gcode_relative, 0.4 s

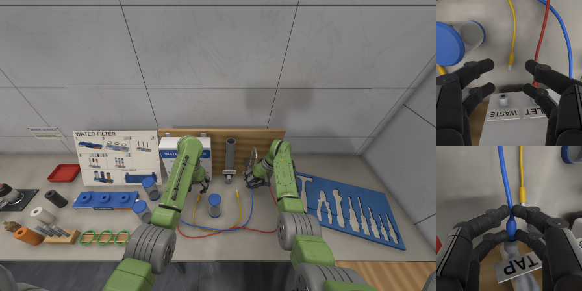R 593 -157 91, 0 35 -94, -4 94 35, 0, tips 19 -5 146, 18 10 146, -18 13 145, -18 -8 143. L 537 101 147, 1 0 -100, 14 99 0, 39, tips 19 27 146, 18 -27 147, -18 -28 146, -18 28 147. Base. Camera 106 0 832, 71 0 -70, 1 -100 0

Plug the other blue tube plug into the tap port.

T1 G91 G1 X-10.6 Y0.3 Z-1.7 A0.0 B0.2 C0.0 S0.0
T2 G91 G1 X3.1 Y0.0 Z-1.7 A0.0 B0.2 C0.0 S38.3
M100 (base) 1.2 0.0 0.1
